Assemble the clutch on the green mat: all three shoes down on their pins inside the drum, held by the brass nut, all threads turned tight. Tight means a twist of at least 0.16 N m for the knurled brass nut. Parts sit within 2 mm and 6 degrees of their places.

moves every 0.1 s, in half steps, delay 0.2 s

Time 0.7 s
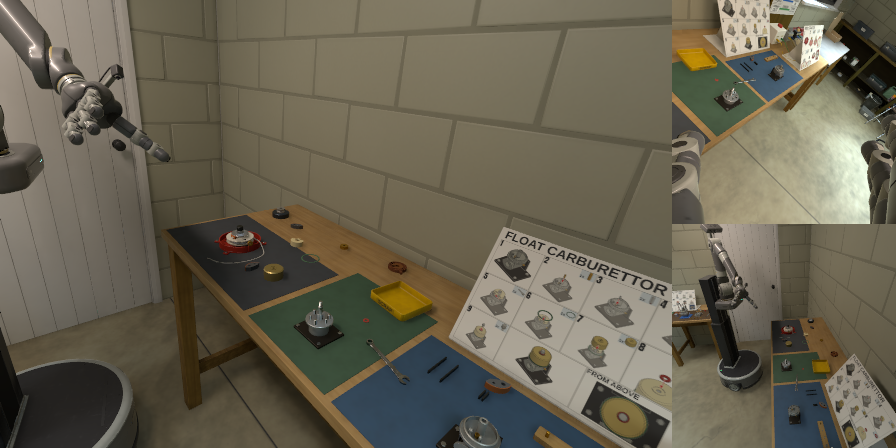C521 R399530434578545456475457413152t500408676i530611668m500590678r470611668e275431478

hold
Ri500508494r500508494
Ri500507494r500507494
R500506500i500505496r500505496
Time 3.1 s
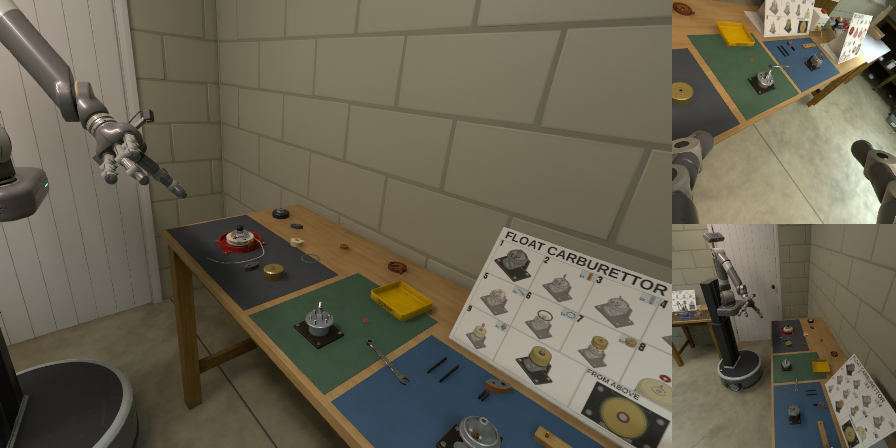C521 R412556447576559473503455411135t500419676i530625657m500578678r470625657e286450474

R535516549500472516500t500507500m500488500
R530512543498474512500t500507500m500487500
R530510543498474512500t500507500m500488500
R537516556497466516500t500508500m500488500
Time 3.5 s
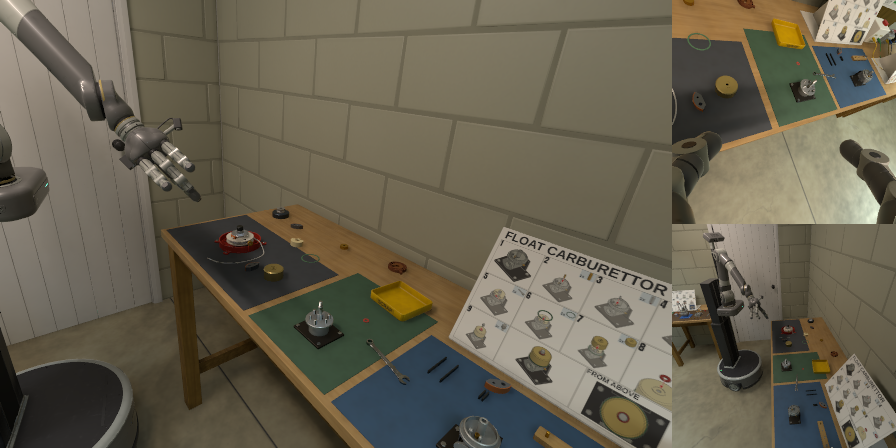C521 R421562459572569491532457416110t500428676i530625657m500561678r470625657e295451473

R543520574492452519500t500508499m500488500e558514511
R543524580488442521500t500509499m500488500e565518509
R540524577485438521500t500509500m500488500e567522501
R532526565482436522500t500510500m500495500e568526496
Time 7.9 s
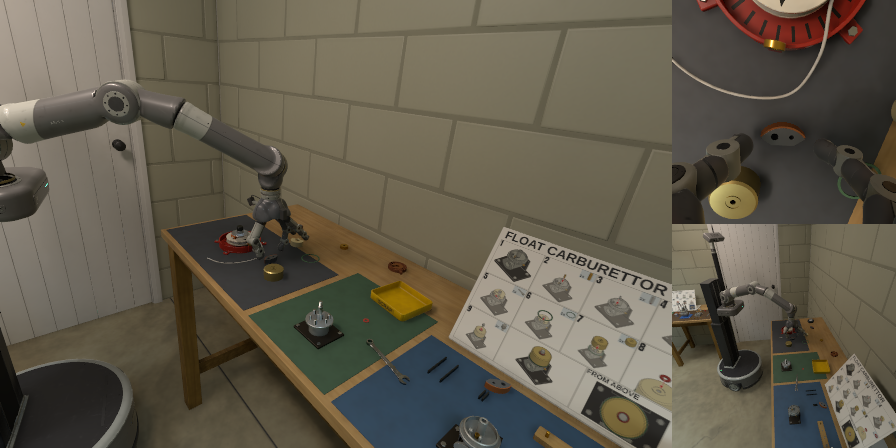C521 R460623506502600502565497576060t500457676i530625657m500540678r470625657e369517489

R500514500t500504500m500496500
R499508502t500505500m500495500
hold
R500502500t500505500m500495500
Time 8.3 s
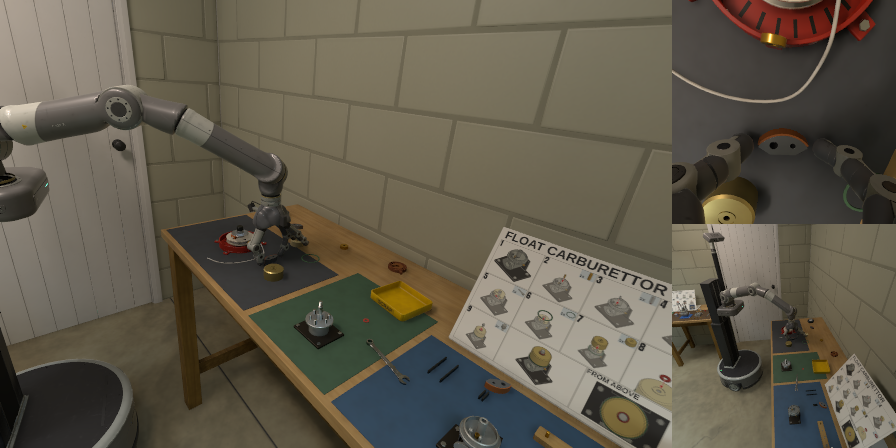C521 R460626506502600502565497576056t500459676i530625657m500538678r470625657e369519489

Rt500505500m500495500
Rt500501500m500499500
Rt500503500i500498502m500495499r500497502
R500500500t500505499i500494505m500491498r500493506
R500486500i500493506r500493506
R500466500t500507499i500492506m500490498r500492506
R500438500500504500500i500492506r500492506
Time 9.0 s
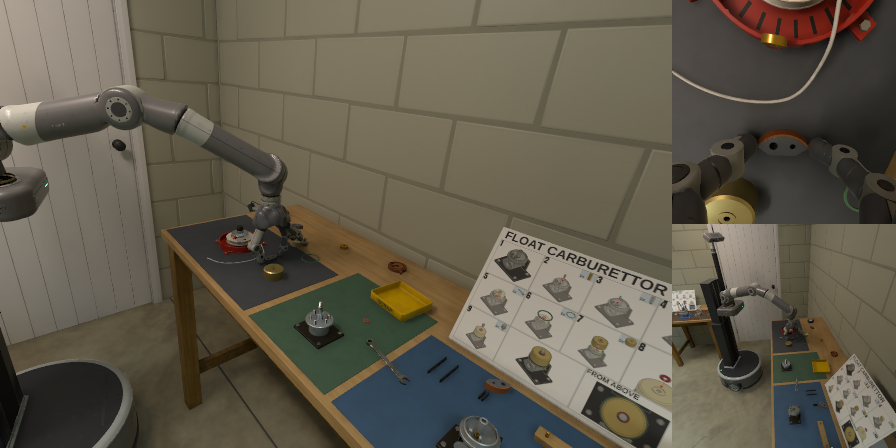C521 R460626506501600502565498576050t500461676i530621660m500534678r470621660e369518489

R499416502500508497500i500492506r500492506
R492408509502522491500i500492505r500492505
R483412517504536485500i500492505r500492505
R469434531508542481500i500492505r500492505
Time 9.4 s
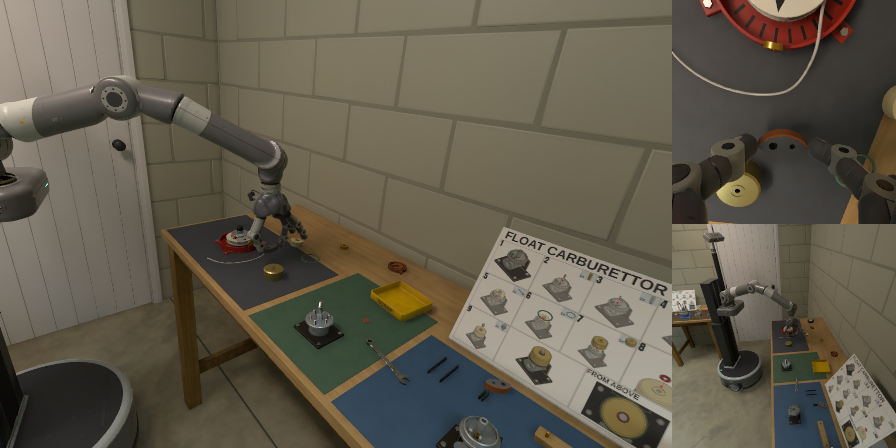C521 R460609507505600503571495570049t500461676i530611668m500534678r470611668e364507489

R456456547511540480500i500492505r500492505
R442472561515542479500i500492505r500492505
R433482569519546477500i500495503r500493504
R427490572521546481500
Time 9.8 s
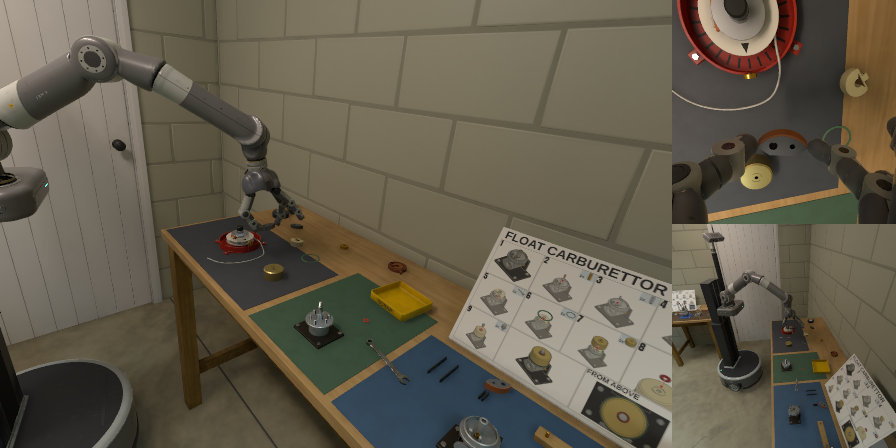C521 R451598517522597507587477543049t500461676i530601674m500534678r470601673e350485493

R429494574523546488500
R429498574524546499500
R427500572522546508500
R427498572522544511500
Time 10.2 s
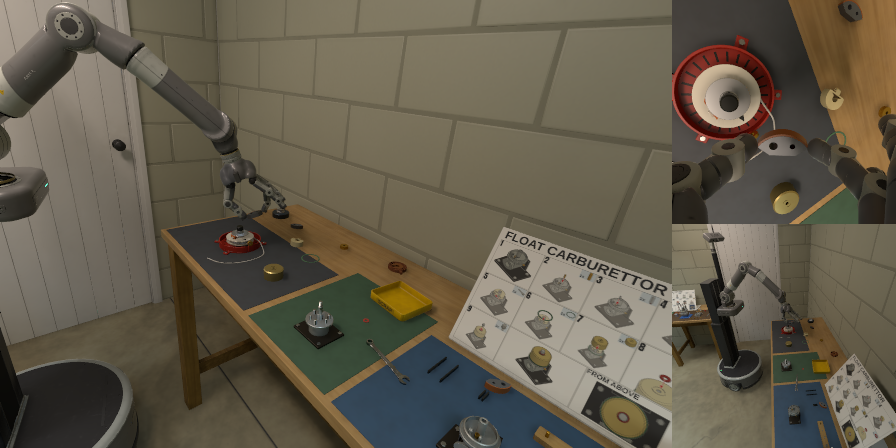C521 R438597531535593512593464510049t500461676i530599675m500534678r470597676e336473501

R429500574521544512500
R427500572523546513500
R426500571523546513500
R430498567520542514500
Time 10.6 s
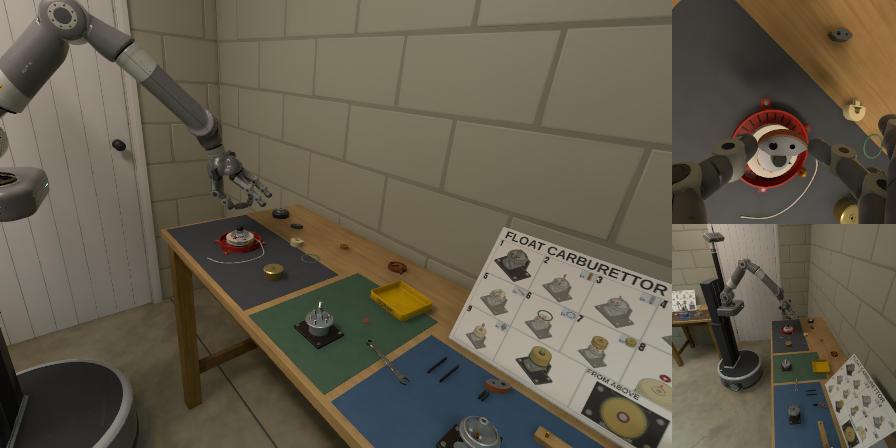C521 R422597547532593516592473471049t500461676i530599675m500534678r470597676e326470509

R434500562517536514500
R449500549512526510500
R466500532505512504500
R483498517502504501500
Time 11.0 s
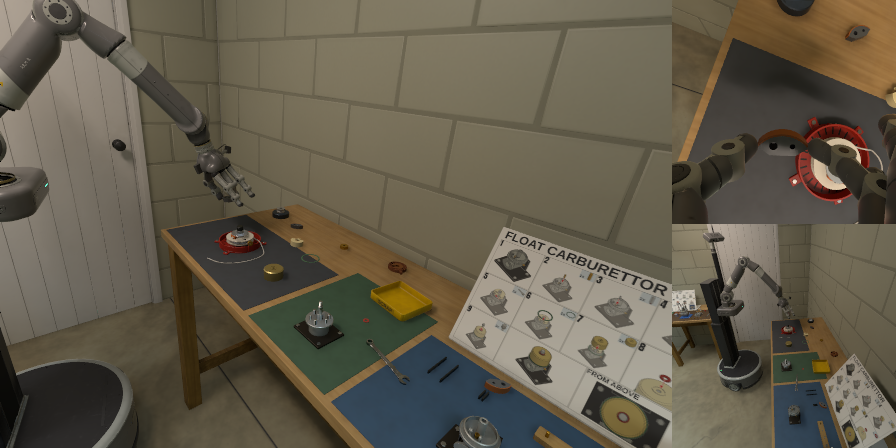C521 R405597562529594520579489440049t500461676i530599675m500534678r470597676e318468515

hold
R500500500
hold
hold
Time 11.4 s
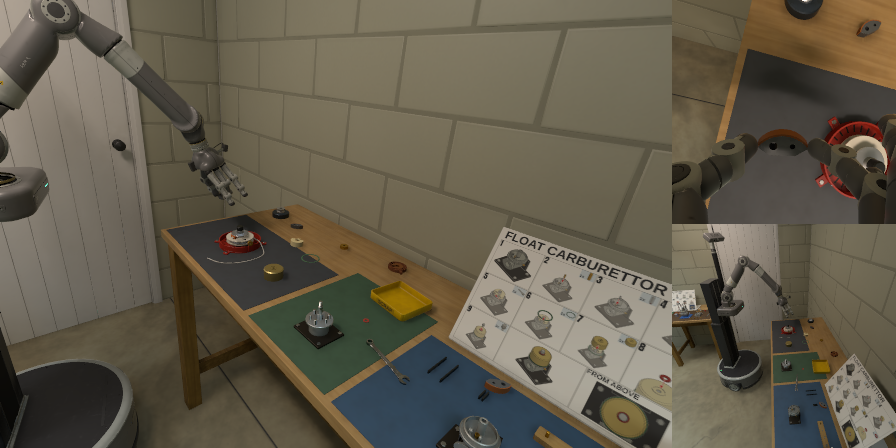C521 R403597564529594520578489438049t500461676i530599675m500534678r470597676e316468516

B502500495
B507500485
B513500471
R504500498 B519499457
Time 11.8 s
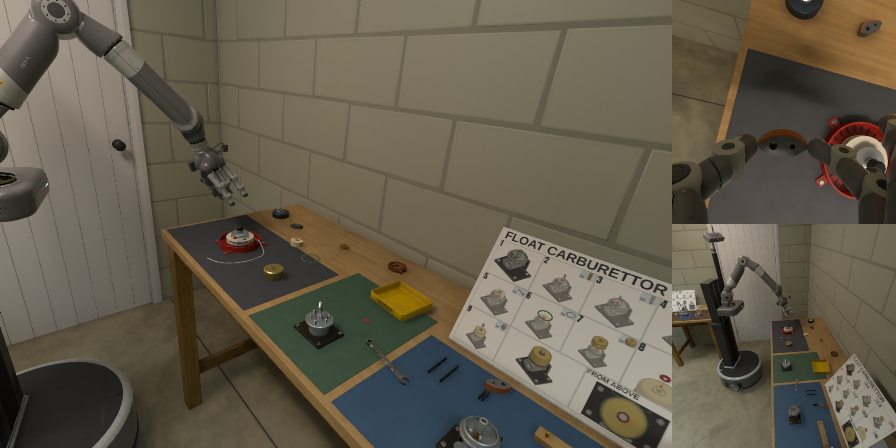C521 R404596563529594520578489438049t500461676i530599675m500534678r470597676e318468516

R503500497 B524499446
R503500497 B528498438
R501500498 B531498431
B533498429
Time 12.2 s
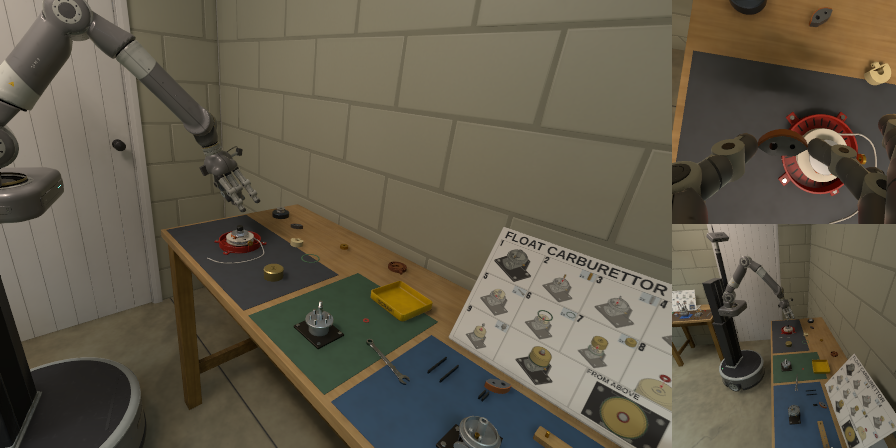C521 R425597546532594516568489428049t500461676i530599675m500534678r470597676e334468511

B533498428
B532498428
B530498433
B527498441
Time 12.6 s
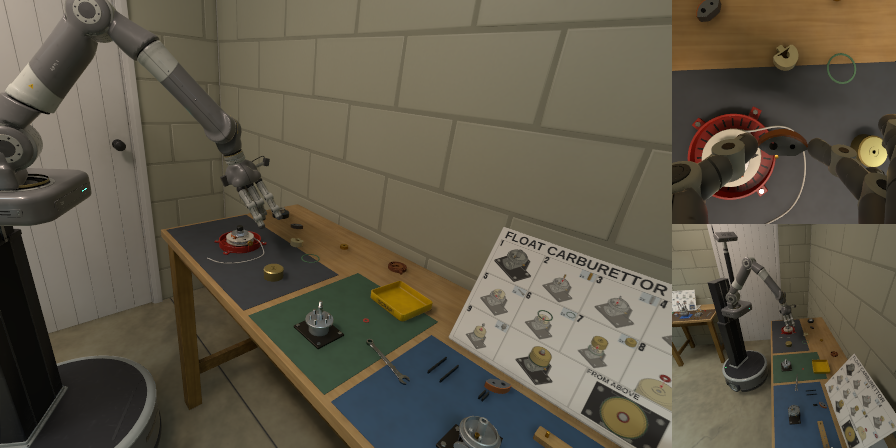C521 R452597514534594509551489414049t500461676i530599675m500534678r470597676e355468499

B522499452
B517499464
R497498503 B511499476
B505500489
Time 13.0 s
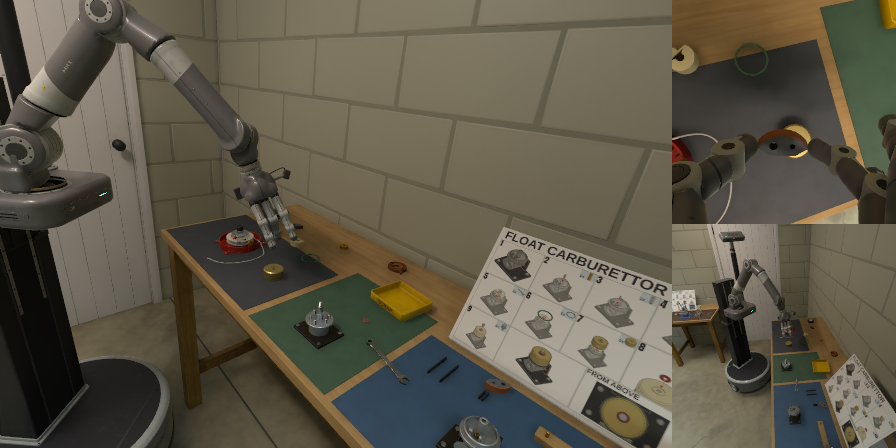C521 R467597486535594503536490407049t500461676i530599675m500534678r470597676e368468489

R499498504
B500500498
B501500496
B502500494
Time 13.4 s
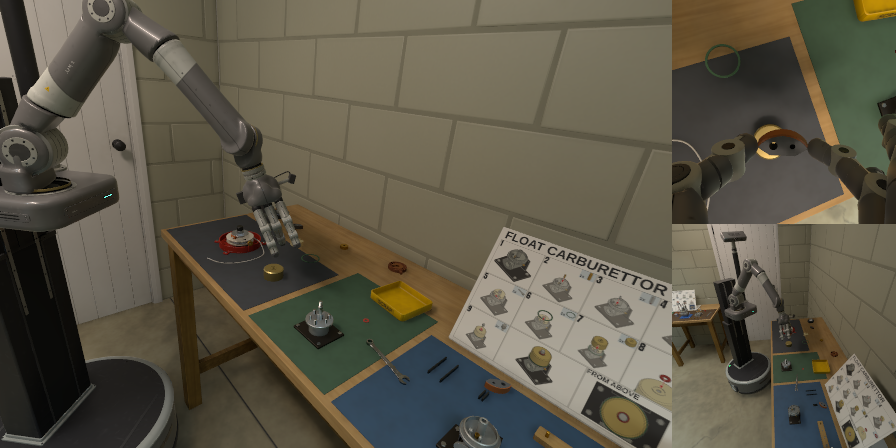C521 R469596481535594502533489406049t500461676i530599675m500534678r470597676e370468488

B503500493
B504500492
B504500491
R500500500 B505500490
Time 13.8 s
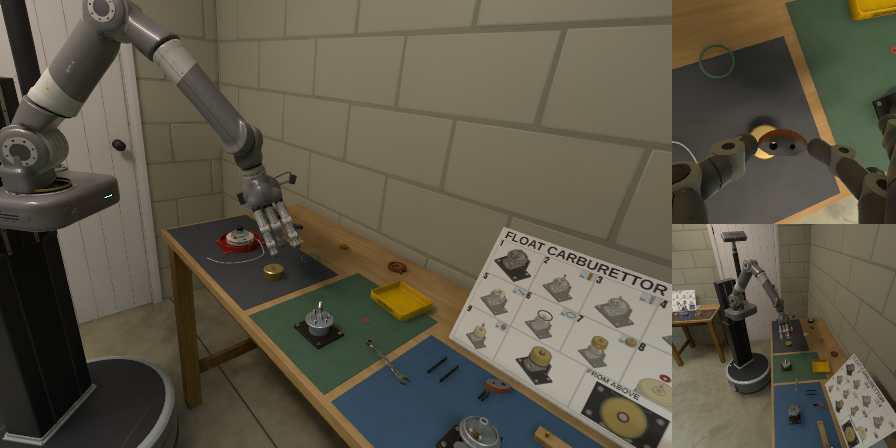C521 R470596477535594501531489405049t500461676i530599675m500534678r470597676e371468486

B505500488
B506500487
B506500486
B507500485
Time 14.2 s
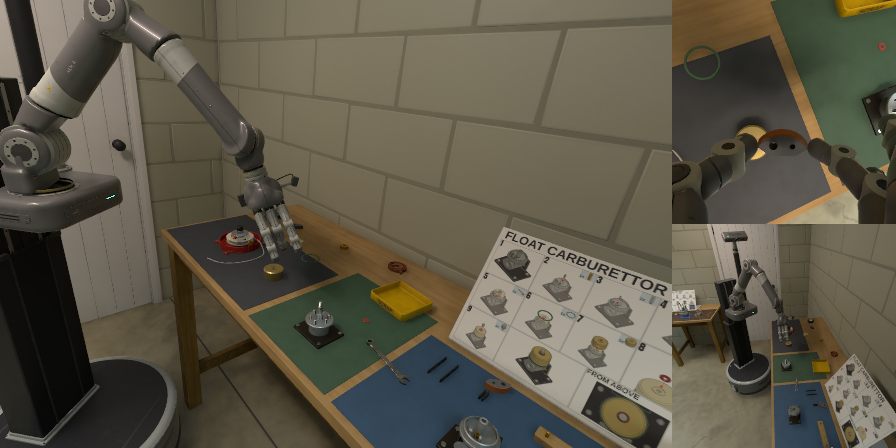C521 R473597471535594500527489404049t500461676i530599675m500534678r470597676e374468483

B507500485
B507500484
B507500483
B508500483
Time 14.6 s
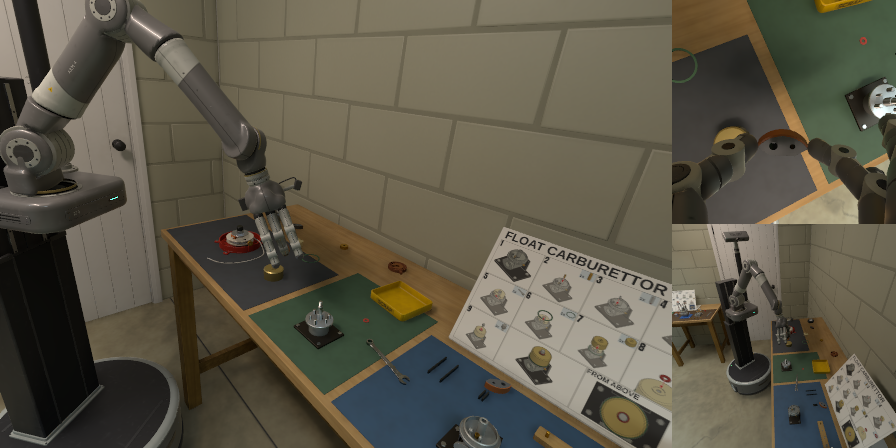C521 R475597463535594498523489403049t500461676i530599675m500534678r470597676e377468479

B508500483
B508500483
B508499482
B508499482
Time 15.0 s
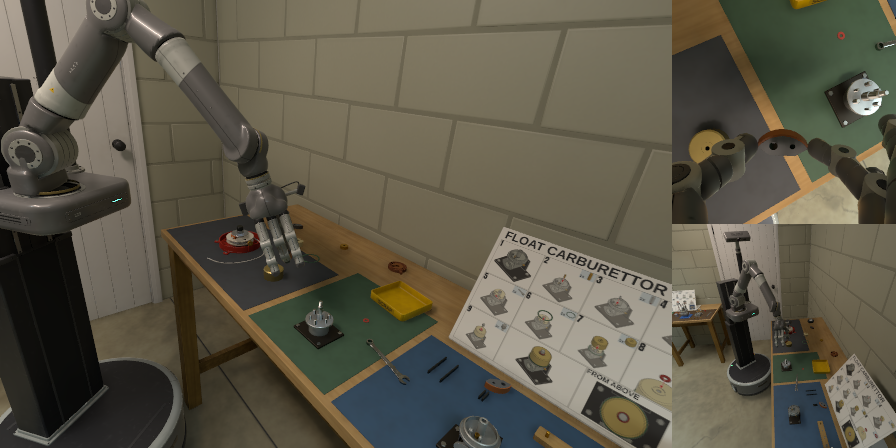C521 R478597453535594496518489402049t500461676i530599675m500534678r470597676e381468475

B507500484
B507500485
B507500484
B507500484
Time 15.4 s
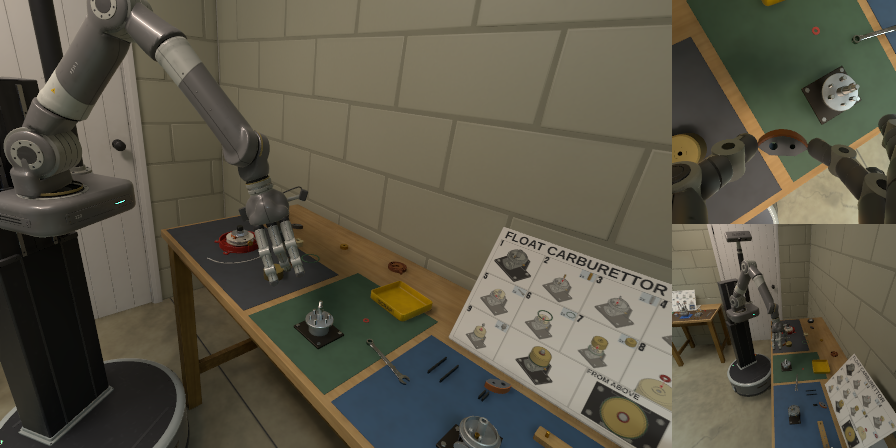C521 R479597445535594495513490401049t500461676i530599675m500534678r470597676e384468470

B507500485
B507500486
B506500487
B505500488
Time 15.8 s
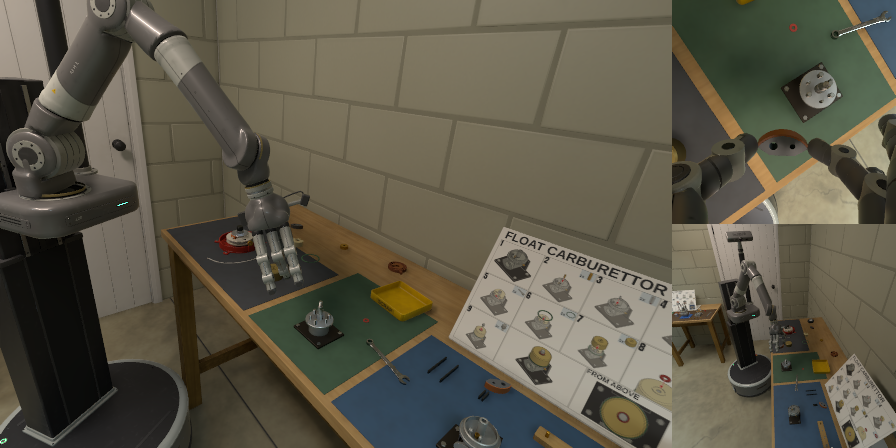C521 R481597436535594493508489401049t500461676i530599675m500534678r470597676e386468466

B504500489
B504500491
B504500492
B503500494
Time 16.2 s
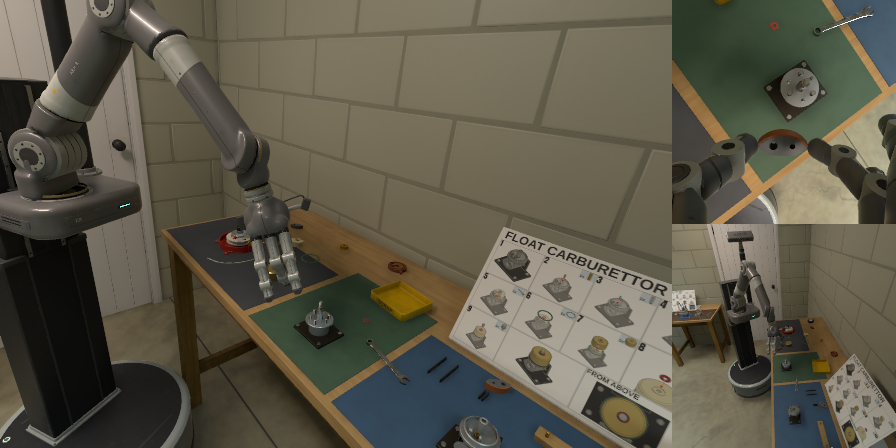C521 R481597429534594492505489401049t500461676i530599675m500534678r470597676e388468463

B502500495
B502500496
hold
hold
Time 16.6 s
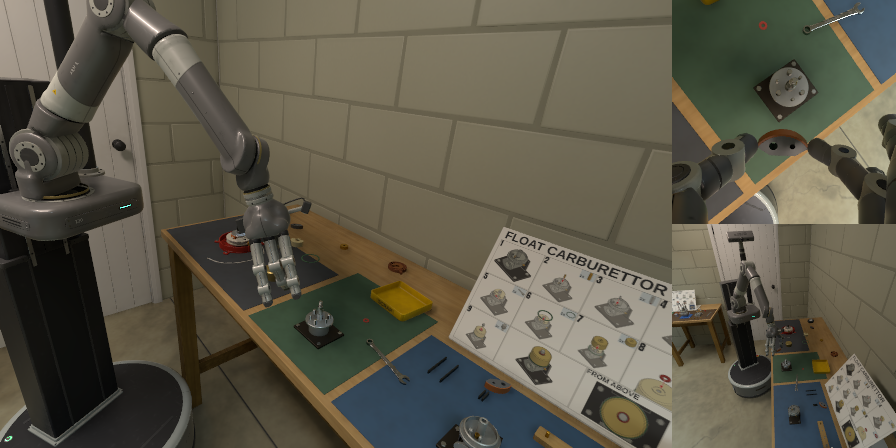C521 R482596426534594491503489401049t500461676i530599675m500534678r470597676e389468462

hold
hold
hold
hold
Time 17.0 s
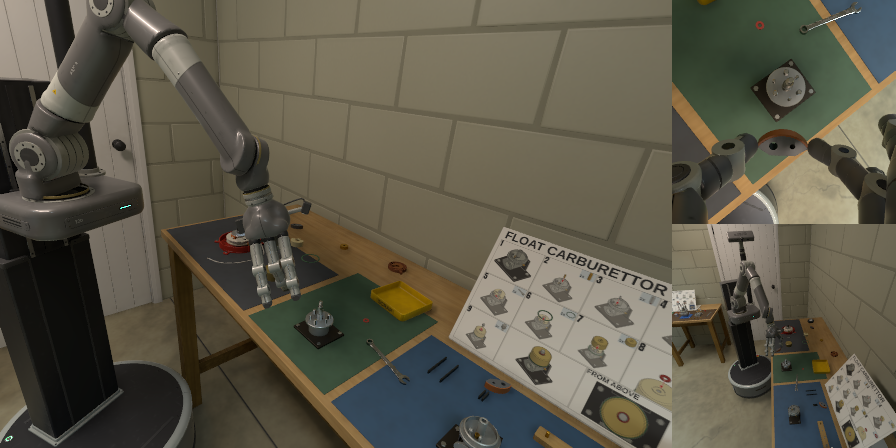C521 R482597426534594491503489401049t500461676i530599675m500534678r470597676e389468461

hold
hold
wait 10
R515500497502504504500
R532498493504508508500
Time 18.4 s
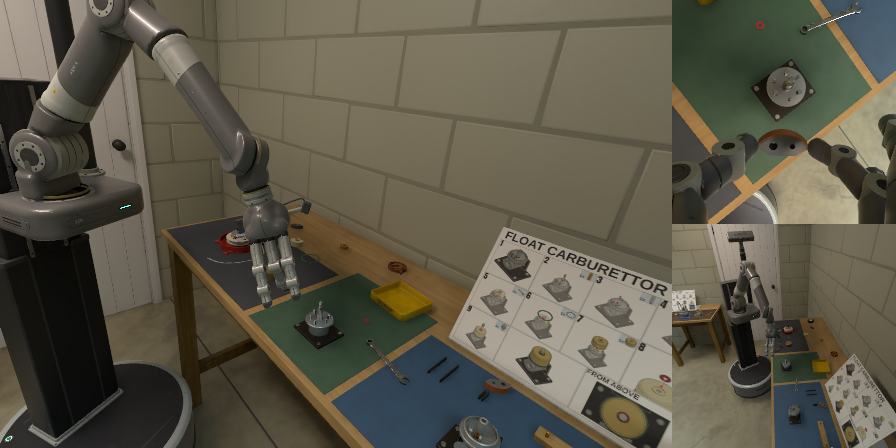C521 R482597426534594491503489401049t500461676i530599675m500534678r470597676e389468462

R554500490507514514500
R570500488510522519500
R573502487511524522500
R570504488509524520500
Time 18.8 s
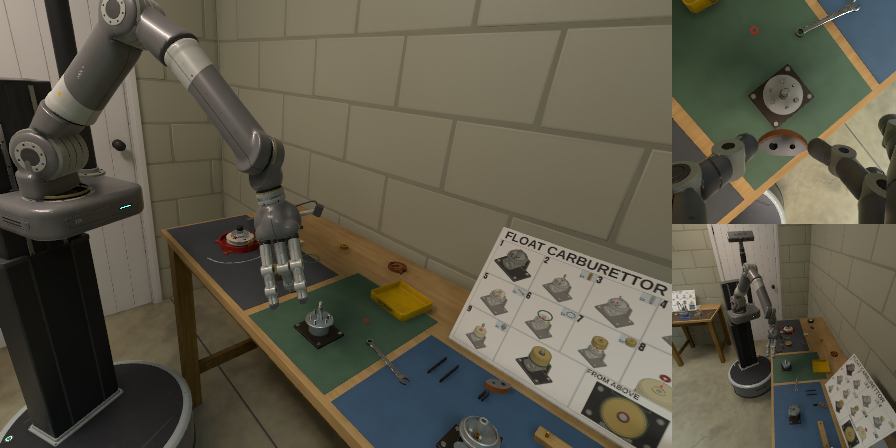C521 R493596423523597493492495400049t500461676i530599675m500534678r470597676e400477463

R561510488508522519500
R552524491506520518500
R536542494504518517500
R520558498503516513500
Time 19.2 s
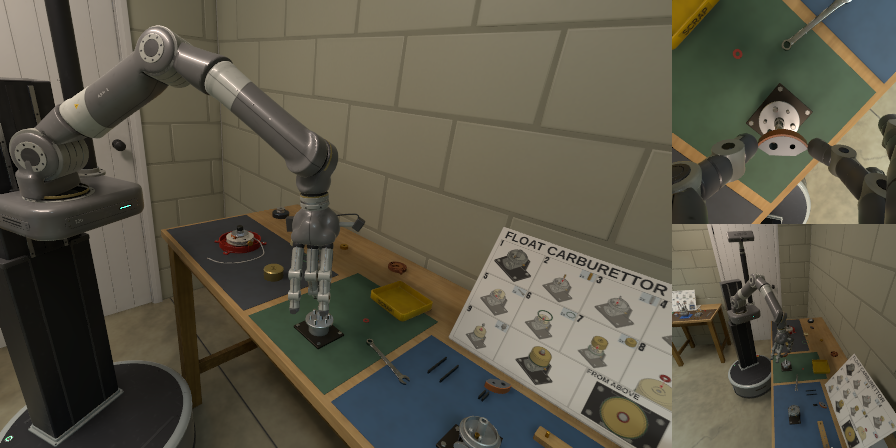C521 R505598421508600496478498403049t500461676i530599675m500534678r470597676e416497460

R508556499502510507500
R503542500
R501524498500500500500
hold
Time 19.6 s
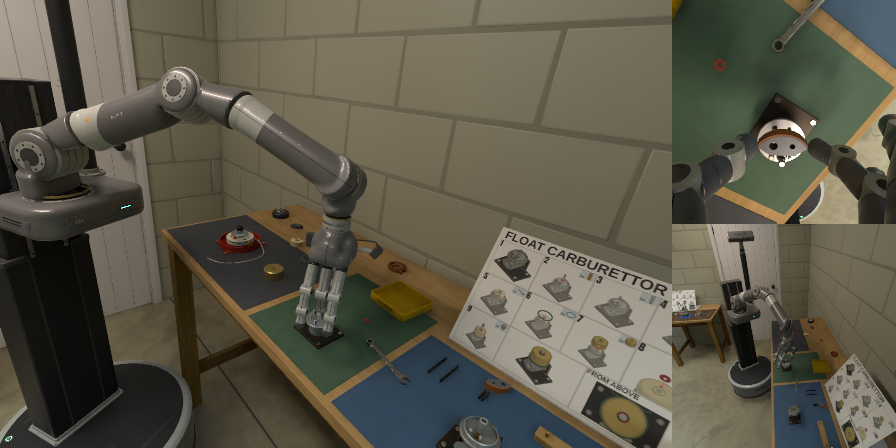C521 R508611421499600498468498405049t500461676i530599675m500534678r470597676e422510458

R500500500
hold
hold
R496502502
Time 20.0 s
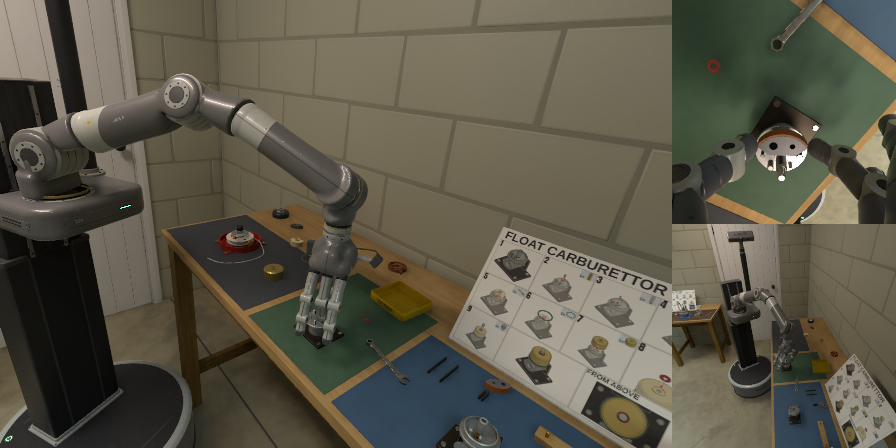C521 R508612421499600497468497405049t500461676i530599675m500534678r470597676e423511458

R492506504
R492510504
R497510500
R500512500
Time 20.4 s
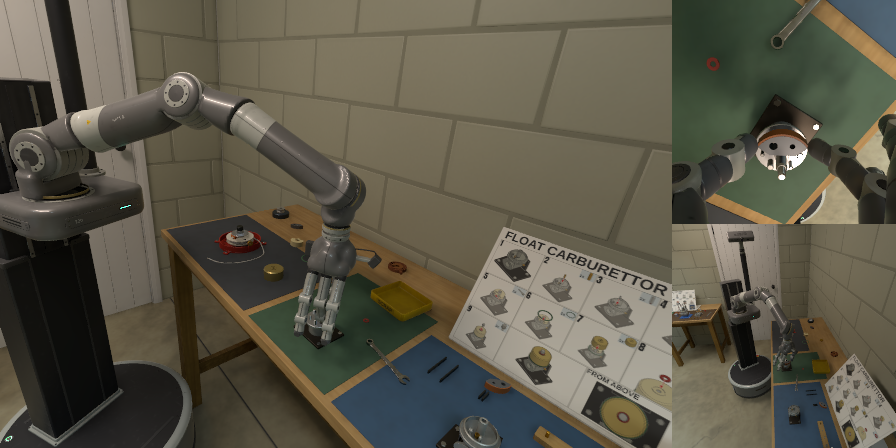C521 R507613421499600497468497405049t500461676i530599675m500534678r470597676e422510459

R500514500
hold
hold
hold
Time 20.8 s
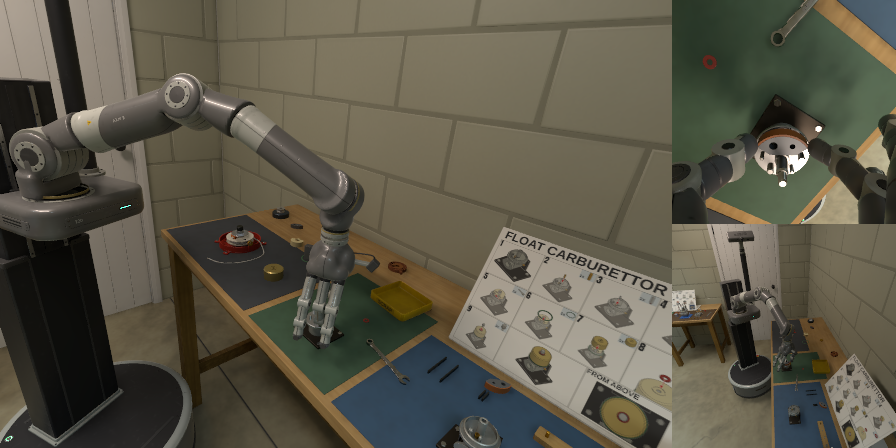C521 R507616421499600497468497405049t500461676i530599675m500534678r470597676e423511458

R500502500t500503499m500496499
Rt500501500m500499500
Rt500498500m500501500
Rt500497500m500503500
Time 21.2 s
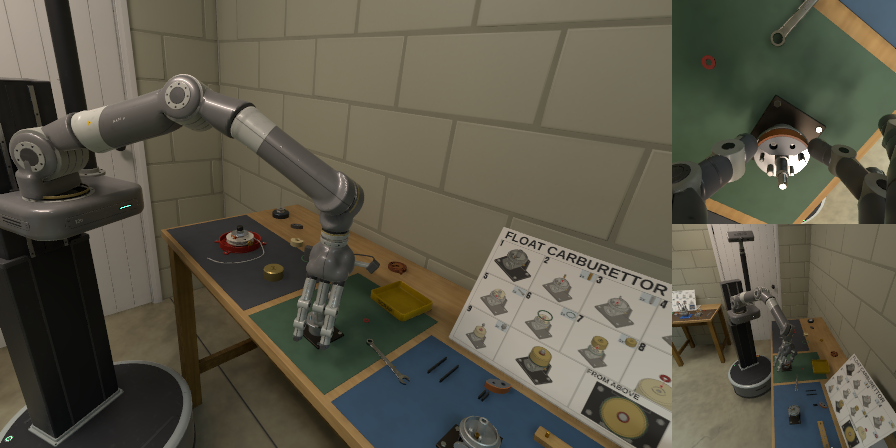C521 R507616421499600497468497405050t500461676i530599675m500535678r470597676e423511458

Rt500496500m500504500
Rm500503500
R500496500t500499500i500509494m500503500r500510494
R500482500i500515491r500516490
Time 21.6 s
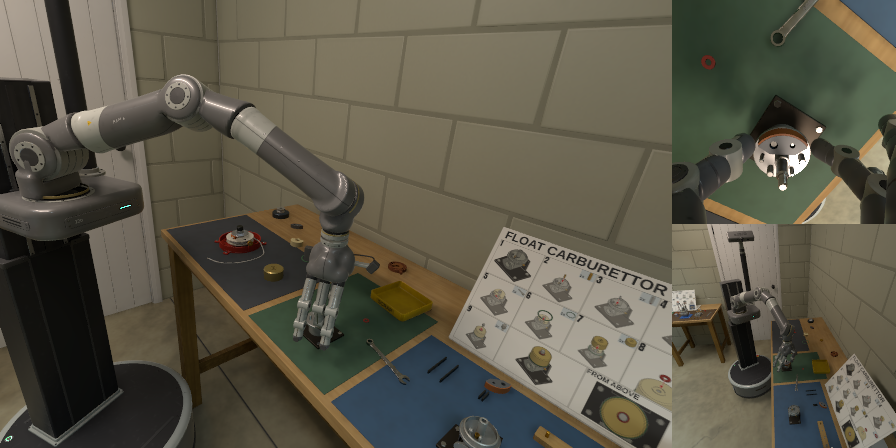C521 R507616421499600497468497405057t500458676i530599675m500538678r470597676e423511458

R497462503i500520487r500520487
R495446519500496497500i500515489r500516489
R491442536498490493500r500512491
R485452565497480487500i500505496r500508493
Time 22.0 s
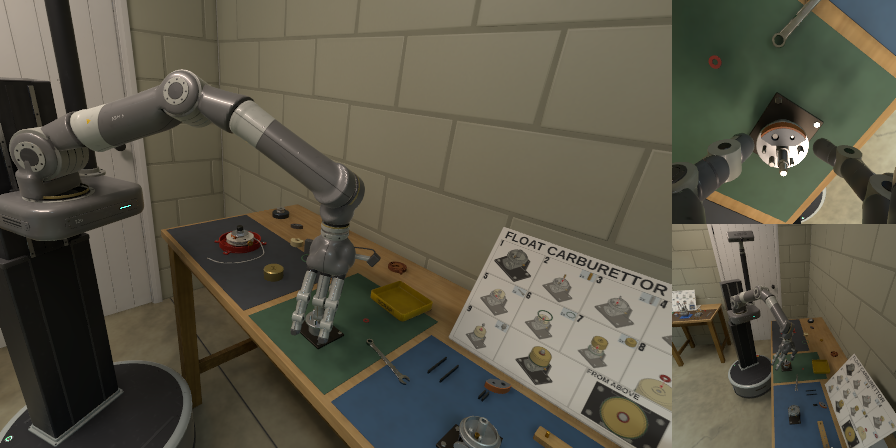C521 R507607424501600497471498404059t500458676i530618663m500540678r470618663e421506460

R479466592497472482500
R476480605496468476500r500503497
R473488605494466472500i500505496
R473492605494468472500i500504496
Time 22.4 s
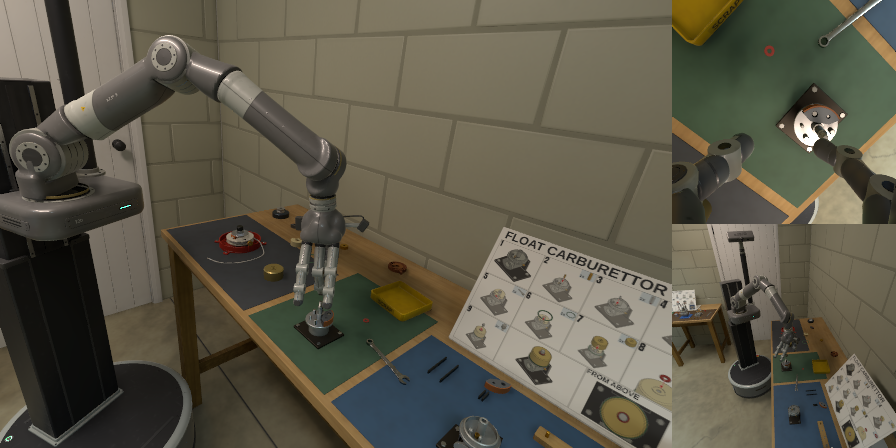C521 R503601441515599496488498401059t500458676i530621661m500540678r470623657e409487470

R473494605498468475500r500501500
R473496605498468480500
R475496603496468486500
R476498605495468493500
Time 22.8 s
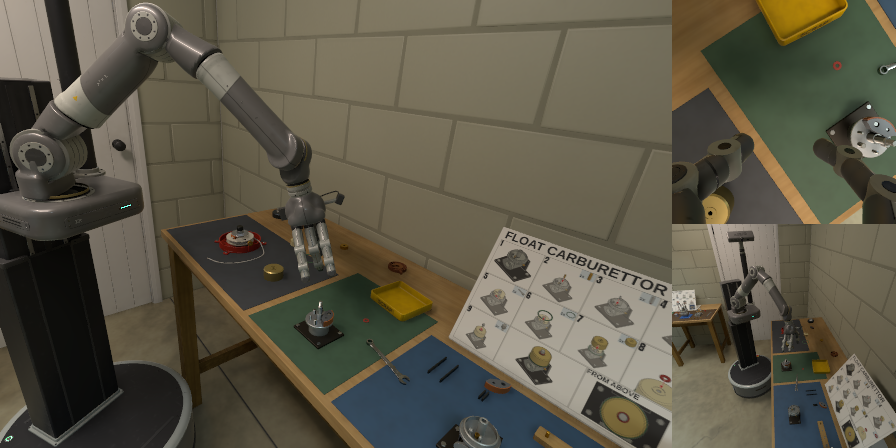C521 R497600467535594500516494401059t500458676i530624657m500540678r470625656e397475476

R478498606496468499500
R478500606494468501500
R476500605496468499500
R476500605497468500500
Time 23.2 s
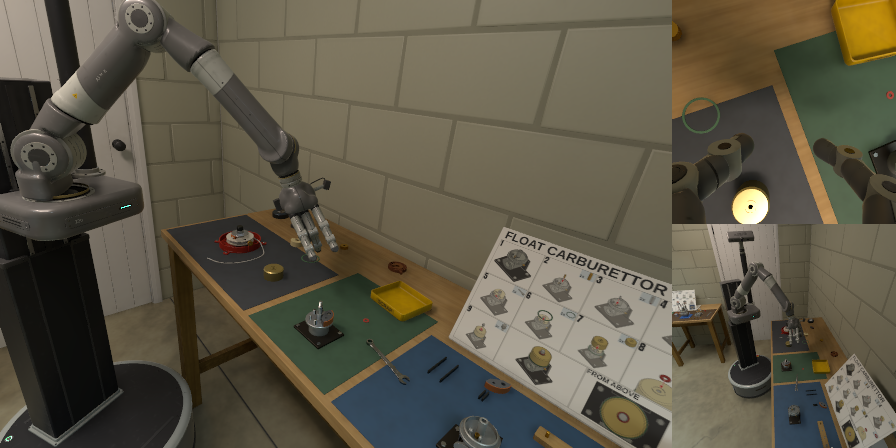C521 R493599488536593504537490408059t500458676i530624657m500540678r470625657e392472483

R478500606497468500500
R478500606496468499500
R478500606496468499500
R479500604496468499500
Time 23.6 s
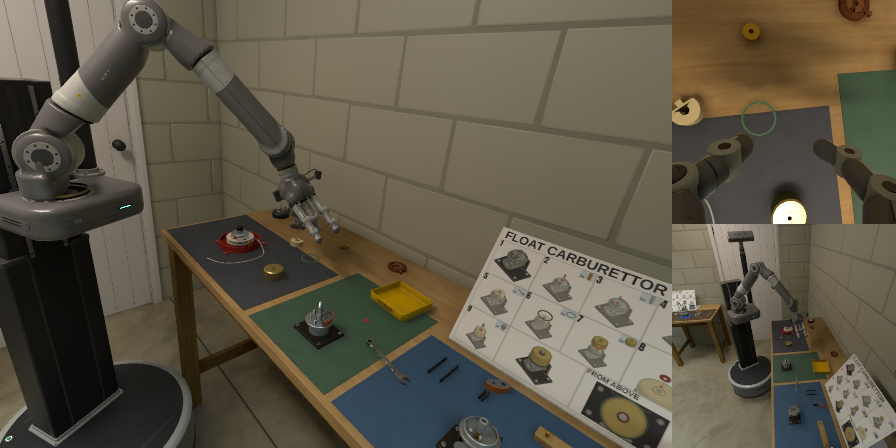C521 R487599514535593511561486422059t500458676i530624657m500540678r470625657e389471489

R479502604496468499500
R478502606496468499500
R478504606494468501500
R479504607491468505500
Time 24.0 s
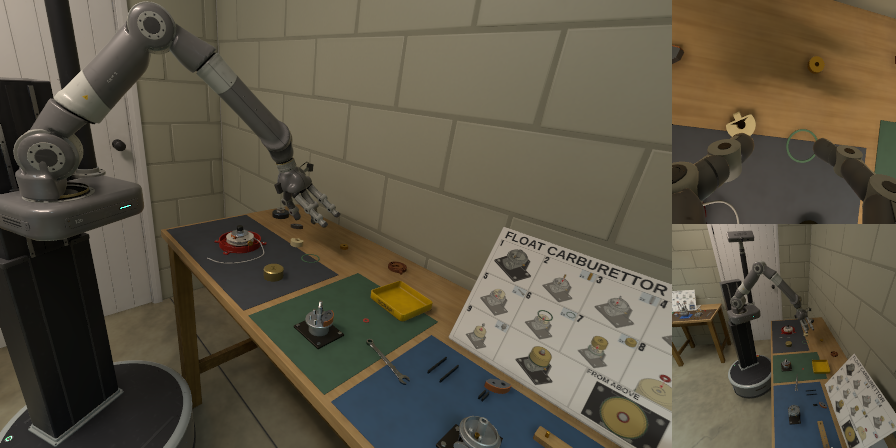C521 R483600535533593515576483437059t500458676i530624657m500540678r470625657e388473497

R480506606487468513500
R480508606483468520500
R480512606481468523500
R480522603479468522500
